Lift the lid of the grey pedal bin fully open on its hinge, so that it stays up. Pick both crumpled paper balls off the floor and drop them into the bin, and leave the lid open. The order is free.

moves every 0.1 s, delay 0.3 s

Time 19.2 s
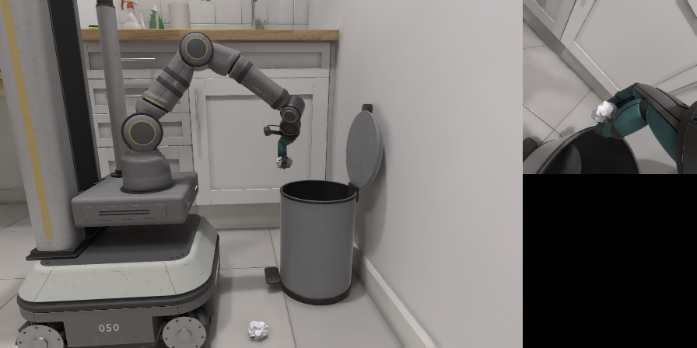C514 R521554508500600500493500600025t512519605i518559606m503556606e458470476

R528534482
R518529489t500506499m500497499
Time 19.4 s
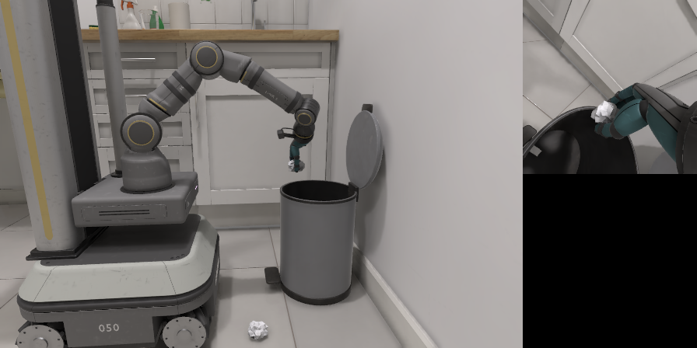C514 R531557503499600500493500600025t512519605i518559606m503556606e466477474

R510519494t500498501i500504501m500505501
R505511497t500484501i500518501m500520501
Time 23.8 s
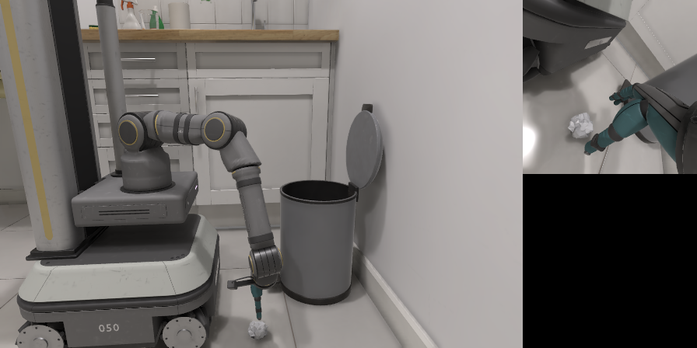C514 R495634432500600501493499600080t513492604i518587605m503587605e476519436

hold
hold
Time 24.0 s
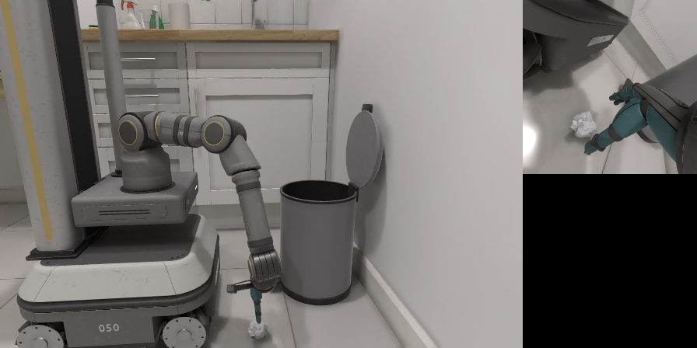C514 R495635432500600500493500600080t513492604i518587605m503587605e476520436

R499509500
R498518500
R497528500
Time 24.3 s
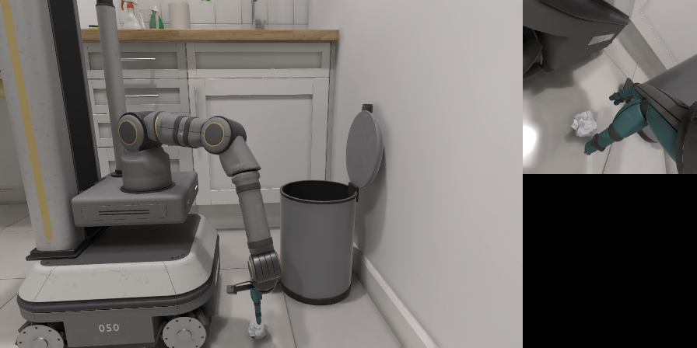C514 R495635432500600500493500600080t513492604i518587605m503587605e476520436

R497533500
R498534500
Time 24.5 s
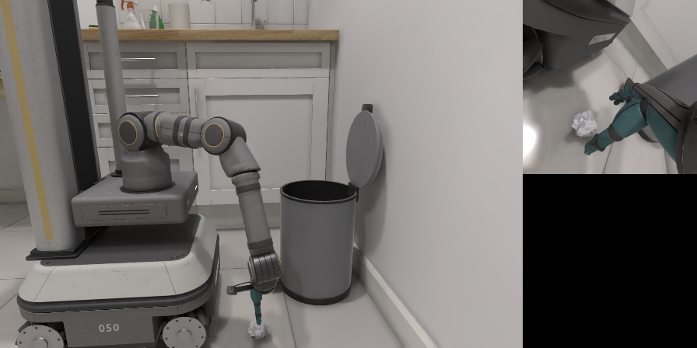C514 R494637432500600500493500600080t513492604i518587605m503587605e476523436

R499532501
R499526500
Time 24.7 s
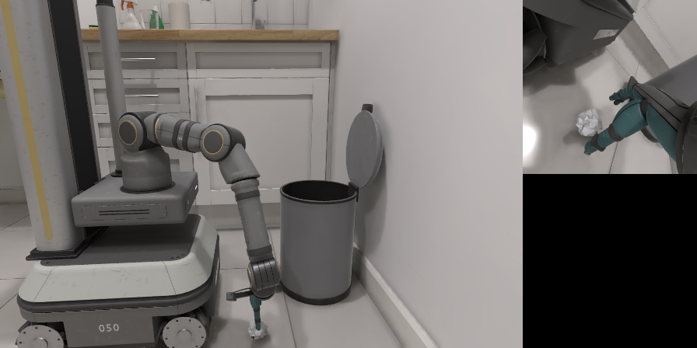C514 R494642431500600500493500600080t513492604i518587605m503587605e475528435

R499520500t500505500i500498500m500496500
R500513500t500510500i500492500m500491500
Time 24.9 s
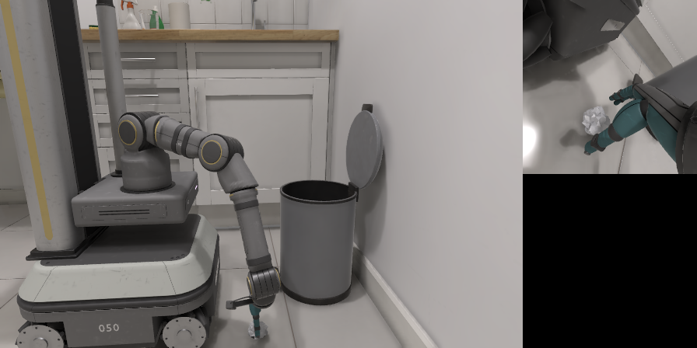C514 R494648432500600500493500600080t513492604i518587605m503587605e473533435

R500508500t500514500i500488500m500487500
Rt500513500i500488500m500487500
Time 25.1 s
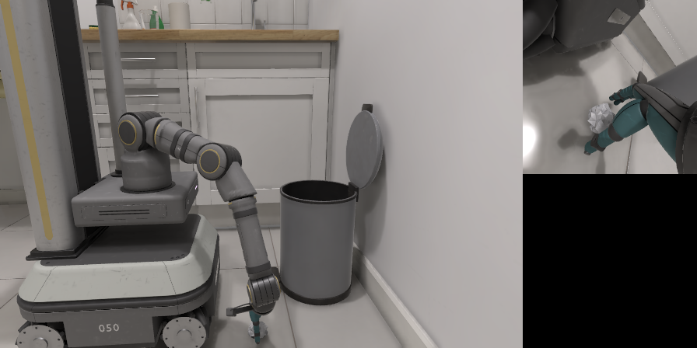C514 R493651432500600500493500600080t513493604i518586605m503586605e472537435

R500502500t500513500i500488500m500488500
Rt500512500i500488500m500488500
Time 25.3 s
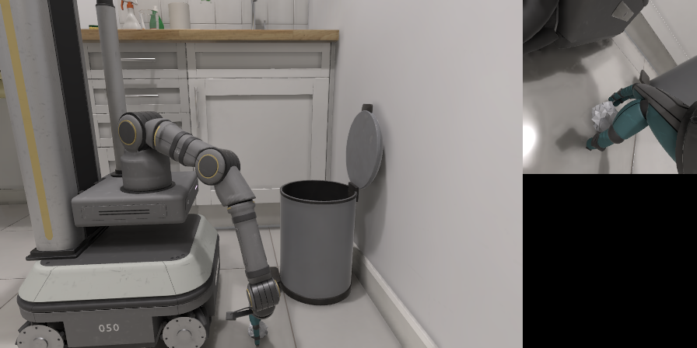C514 R493653432500600500493500600066t513501604i517579605m503579605e471539435

Rt500502500i500495500m500495500
Rt501517498i500490499m500495499
